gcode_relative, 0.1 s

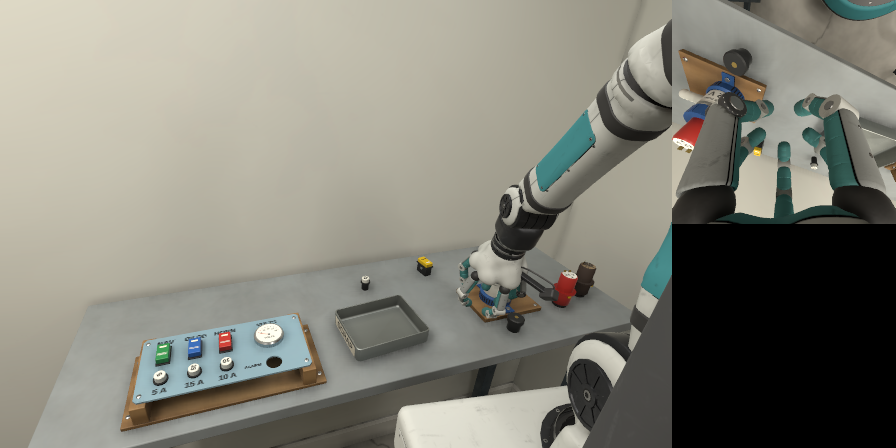R 438 -60 105, 30 -4 -95, 39 92 8, 50, tips 0 -33 146, 31 -10 147, 19 27 146, -19 27 147, -31 -10 147. Base. Camera -136 349 590, 88 -15 -46, -15 -99 2

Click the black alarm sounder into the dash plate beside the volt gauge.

G91 G1 X0.4 Y-24.6 Z-7.6 A0.0 B3.2 C-0.3 S50.3
